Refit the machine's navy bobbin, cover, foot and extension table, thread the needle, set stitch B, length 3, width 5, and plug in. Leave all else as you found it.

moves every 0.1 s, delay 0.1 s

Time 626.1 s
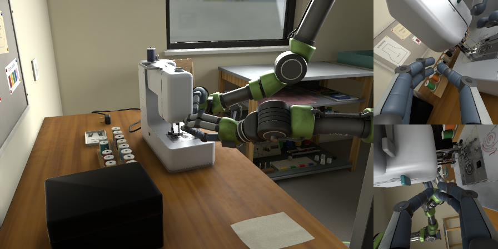C520 R505575472486509401504600508007t500487646i512512647m488512647e588547512 L500576442407503536525576559002t500510645i512491647m488491647e632551397

L510518526540500470500t500499499i500501499m500501499
L509520530537499472500t500496498i500504498m500504498
L505518530531499476500t500493497i500506498m500506498
L501515528524499481500t500492497i500506498m500507498
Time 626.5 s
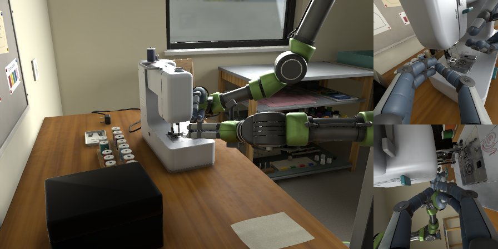C520 R505575472486509401504600508007t500487646i512512647m488512647e588547512 L503582450410516540543534583000t500506644i512495646m488495646e629551398

L496510525515499488500t500496499i500503499m500503499
L492507522508499492500t500499500i500501500m500501500
L490504516
L490502509501499498500i500501500
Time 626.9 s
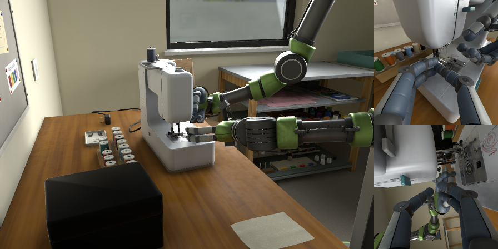C520 R505575472486509401504600508007t500487646i512512647m488512647e588547512 L501586458412522542546513588000t500505645i512495646m488496646e625551399

L491500503500502499500
L494500499498506499500
L495500497498509498500
L496499496497510498500
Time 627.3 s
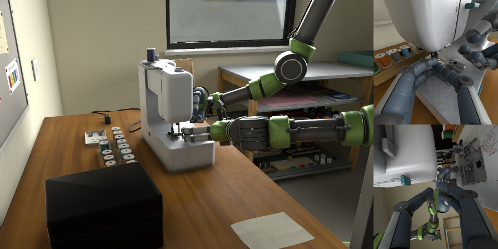C520 R505575472486509401504600508007t500487646i512512647m488512647e588547512 L498587459414524545548513587000t500505645i512495646m488496646e620550400

L496499495499507499500
L496499495501504500500t500496499i500503499m500502499
L496499495504502502500
L496500496505500503500t500496498m500503499
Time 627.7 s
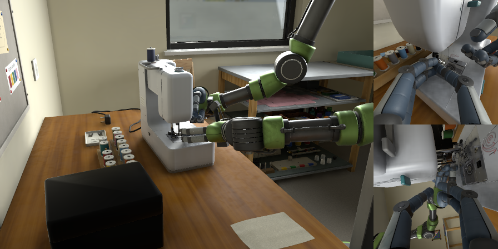C520 R505575472486509401504600508007t500487646i512512647m488512647e589547512 L497587458418525551555513583000t500504645i512495646m488496646e617550400

Li500503499
hold
L500499499501500501500
hold
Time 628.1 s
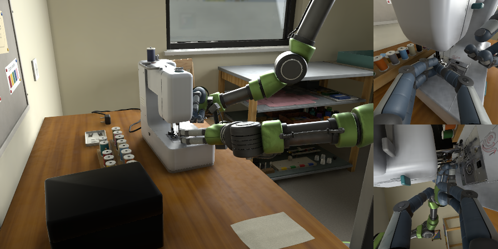C520 R505575472486509401504600508007t500487646i512512647m488512647e589547512 L497587457417522552555511583000t500504644i512496646m488497646e615549400

hold
hold
L500499500
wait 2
R503499500503504505500t500497500i500503500m500503500 L500498499
R505499501505508512500 L501498497
R509499502509514521500 L502498496
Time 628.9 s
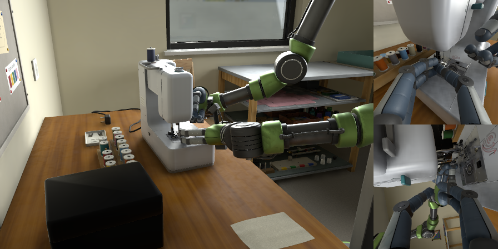C520 R505575472485509402504600509008t500487646i512512647m488512647e589547512 L497587457417521552555510583000t500504644i512496646m488497646e615549400

R512500502513519529500 L504497494501500501500
R513501502517521536500 L504497492503500501500
R511503500521520540500 L504497489504499501500
R508505498526517542500 L504497488505499501500t500495499i500503499m500503499
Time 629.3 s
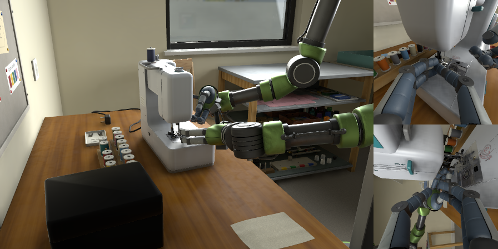C520 R508575473465515407481595522013t500484646i512514647m488515647e601550510 L497586456417520552555510583000t500504644i512496646m488497646e616549400

R505508496530513542500 L504496487506499502500t500495498i500504498
R502510495533511541500 L502495486507499502500t500494497i500505498m500504498
R501511494534509541500 L501495486507499503500t500495497m500504498
R500511493535508541500 L499494485508499503500t500494497m500505498
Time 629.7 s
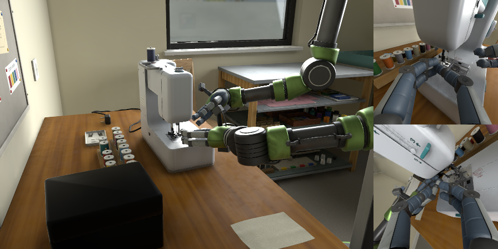C520 R509578472443520421450568554013t500484646i512515647m488515647e612551507 L498585452416516552554506584000t500504644i512496646m488497646e617550399

R499511492536507540500 L499495486507500503500i500506498m500505498
R496512488537506537500 L499496489505500502500t500499500i500501500m500501500
R493513486536504533500
R491511486532503527500
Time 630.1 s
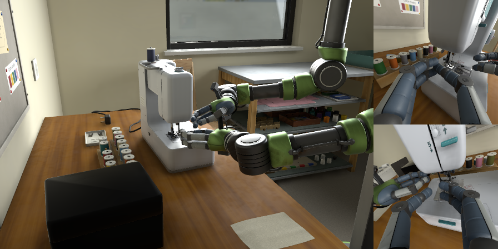C520 R508582470427521435437517576013t500484646i512515647m488515647e619551506 L497584448416510553553501585000t500504644i512496646m488497646e616550398

R492508488526502520500 Lm500501500
R495504492517501512500 L501499500
hold
hold
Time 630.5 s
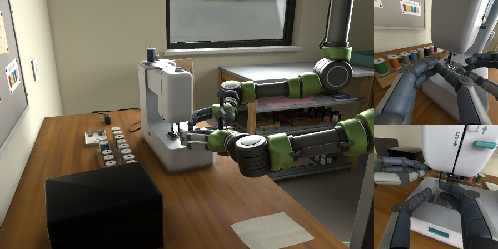C520 R505585466420521443439478577013t500484646i512515647m488515647e623551506 L497583447416509553553500585000t500505645i512496647m488496647e616550398

R501500499501500501500
hold
hold
hold
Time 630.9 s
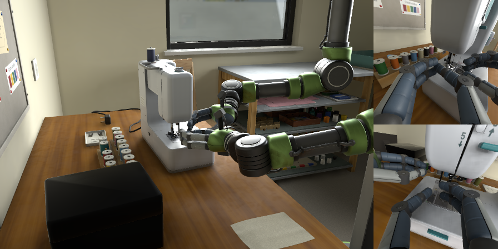C520 R504586466420521444440474576013t500484646i512515647m488515647e623551506 L497583447416509553553500585000t500505645i512496647m488496647e616550398

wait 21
R498500498
R495501495
R492502493
R492502493
R491502493
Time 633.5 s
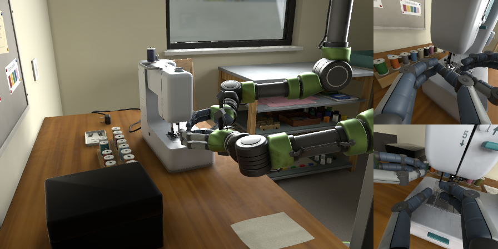C520 R503586465420521444440475576013t500484646i512515647m488515647e622551506 L497583447416509553553500585000t500505645i512496647m488496647e616550398

R492501493
R495501494
hold
hold
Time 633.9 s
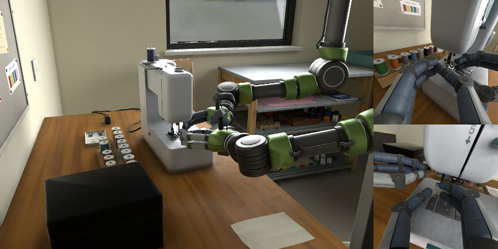C520 R500587463420521444440475576013t500484646i512515647m488515647e619551506 L497583447416509553553500585000t500505645i512496647m488496647e616550398

hold
hold
hold
hold
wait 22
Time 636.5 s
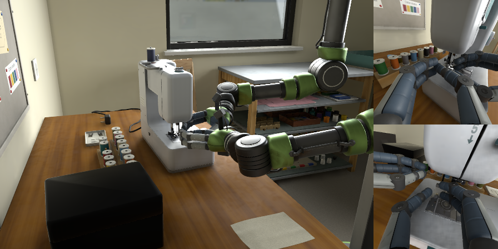C520 R500587462420521444440475576013t500484646i512515647m488515647e619551506 L497583447416509553553500585000t500505645i512496647m488496647e616550398

hold
hold
hold
hold
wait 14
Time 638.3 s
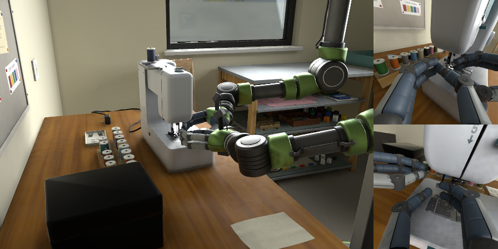C520 R500587462420521444440475576013t500484646i512515647m488515647e619551506 L497583447416509553553500585000t500505645i512496647m488496647e616550398

hold
hold
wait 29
R500499499500504499500 L502499497501501500500
R500499499501507498500 L503500494501503500500
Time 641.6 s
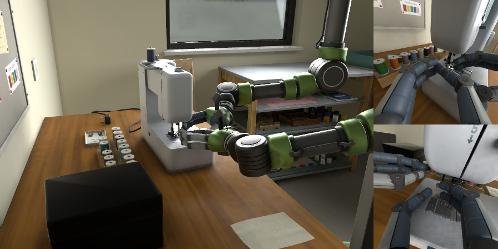C520 R500587462420521444440475576013t500484646i512515647m488515647e619551506 L497583447416509553553500585000t500505645i512496647m488496647e616550398

R500499498501510498500 L503500491500504501500
R500499497501511498500 L504500490500505501500
R500499497501512497500 L504499489500505501500
R500499497502512497500 L504499489500505500500
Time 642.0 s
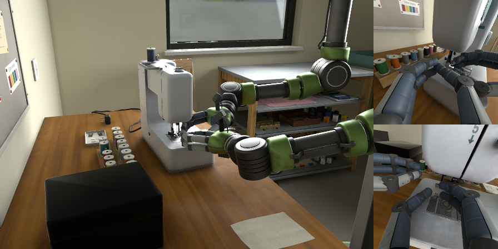C520 R500587462416523451446475581013t500484646i512515647m488515647e622551506 L498584445418509556556500583000t500505645i512496647m488496647e615549397

R500499498502513497500 L504499489500505500500
R500499497502512497500 L503499490500504500500
R499499497501512497500 L503499493500503500500
R500499498501510498500
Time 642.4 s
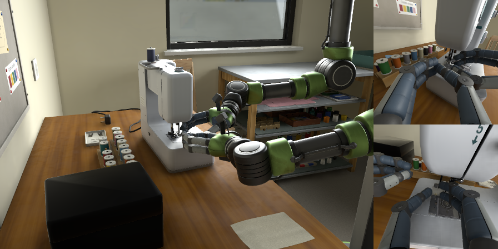C520 R499587461411527463457475587013t500484646i512515647m488515647e625551507 L499584442421508560560500580000t500505645i512496647m488496647e614549396

R500499499501508499500
hold
R501498500500502500500
R501499500
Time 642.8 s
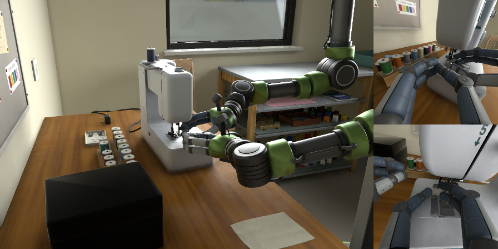C520 R499587461409529472464475590013t500484646i512515647m488515647e627551508 L499584441421508561561500579000t500505645i512496647m488496647e613549396

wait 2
Rt500502500i500499500m500499500
R500499501t500503499i500498499m500498499
R500499502t500508497i500494498m500494498
R499498503t500502500i500499500m500499500
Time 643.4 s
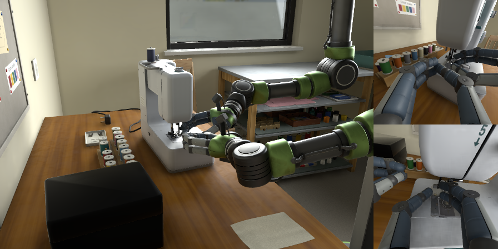C520 R499587461409529472465475590011t500486646i512514647m488514646e627551508 L499583441421508561561500579000t500505645i512496647m488496647e613549396

Rt500507497i500495498m500495498
R499498503t500500501i500499501m500499501
Rt500502501i500497501m500497501
R500499503
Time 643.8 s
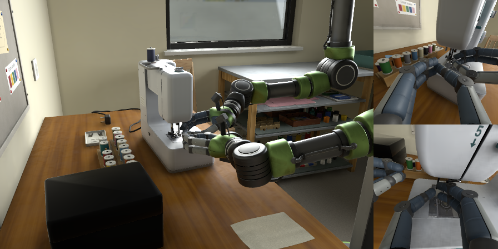C520 R498586462409529472465475590001t500492644i512510645m488510645e627551508 L499584441421508561561500579000t500505645i512496647m488496647e613549396

R500498503t500503501i500496501m500496501
R500498503t500503500i500495500m500495500
Rt500505498i500495498m500496498
R500499501t500515492i500488494m500488494
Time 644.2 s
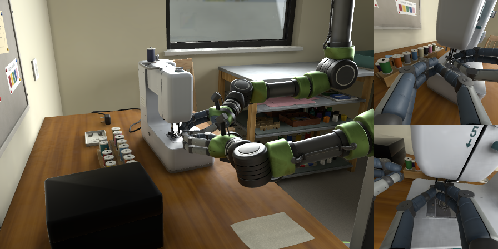C520 R498586463409529472465475590000t500493645i512507647m488508647e627551507 L499584441421508561561500579000t500505645i512496647m488496647e613549396

Rt500522487i500482491m500482491
Rt500516491i500487494m500487494
Rt500508496i500493497m500493497
Rt500515492i500488494m500488494
Rt500520487i500483490m500484491
hold
Rt500519488i500484491
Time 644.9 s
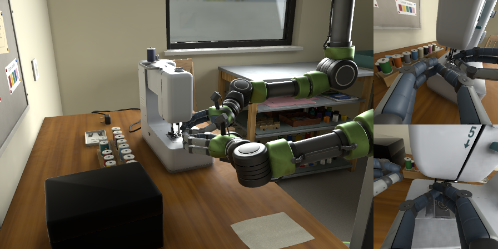C520 R498586463409529472465475590000t500499643i512502645m488503645e627551507 L499584441421508561561500579000t500505645i512496647m488496647e613549396

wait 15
R503499501499499500500
R505498503498498500500
R506498504497497501500
R507498505496496501500
R507498505495494500500
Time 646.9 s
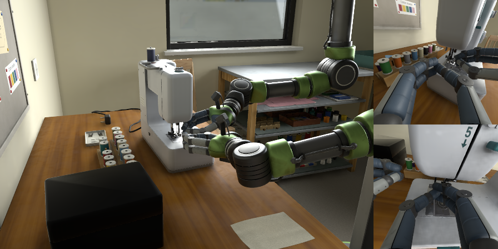C520 R498586463409529471464476590000t500500642i512502645m488502645e627551507 L499584441421508561561500579000t500505645i512496647m488496647e613549396

R507498505493493500500
R506497506492492499500
R505497506491492500500
R505496506491492500500
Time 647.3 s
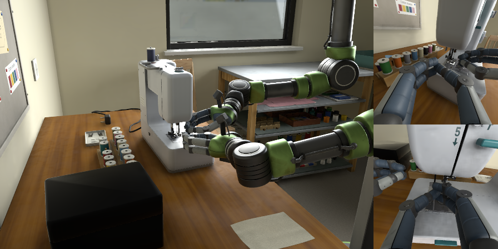C520 R500586465411527464458481589000t500500642i512502645m488502645e627551507 L499583441421508561561500579000t500505645i512496647m488496647e613549396

R505497506492492500500
R504497504494494500500t500516491i500486493m500486493
Rt500510495i500491496m500491496
Rt500504498i500496498m500496498
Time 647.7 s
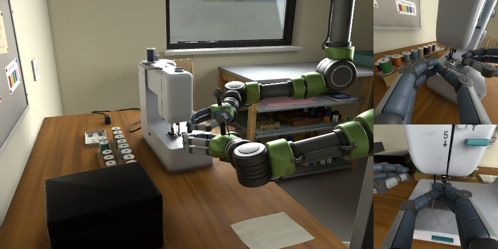C520 R502585467415523453450490586000t500500642i512502645m488502645e625551506 L499584441421508561561500579000t500505645i512496647m488496647e613549396

Rt500498500i500501500m500501500
Rt500497501i500502501m500502501
Rt500497501
Ri500501500
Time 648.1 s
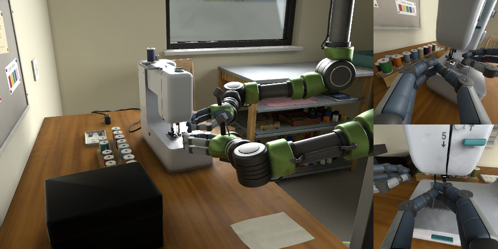C520 R502584467415523452449491586000t500497643i512504646m488504646e625551506 L499583441421508561561500579000t500505645i512496647m488496647e613549396

Rt500499500
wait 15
R502500500500498497500
R503501499500496495500t500497501i500502501m500502500
R502501500501495493500t500492502i500507501m500506501
R502501501501494492500t500490502i500508501m500507501
